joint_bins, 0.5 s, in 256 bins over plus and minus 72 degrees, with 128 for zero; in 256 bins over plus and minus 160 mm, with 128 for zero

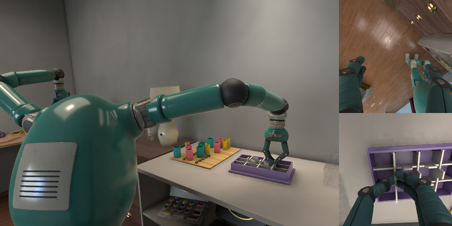R joints 119 131 -122 73 112 -75 -101, 219 -737 68, 2 6 -100, 49 87 6, 0, tips 0 -8 145, 12 7 146, -12 7 146. L joints 31 124 12 107 -52 97 -60, 376 379 300, 0 0 -100, 0 -100 0, 126, tips 0 75 145, 12 -74 147, -12 -74 147. Torso joints 408. Base. Camera -668 -456 404, 98 18 -12, 17 -98 -7

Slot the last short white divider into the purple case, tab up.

130 126 120 127 131 133 127 0 128 127 129 128 127 127 128 127 127 127 129 128 128 128 128 128 255 128 128 128 128 128 128 128 128 128 128 128 128 128
